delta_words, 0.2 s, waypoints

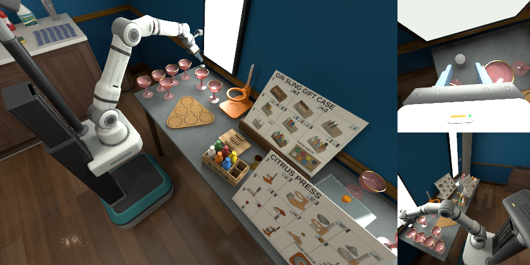R 2 690 1175, 43 88 22, 46 0 -89, 54. Base. Camera 857, 0 79 62, 100 0 0

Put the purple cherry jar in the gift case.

R right 3 down 29 away 14 ccw 2 B500500500
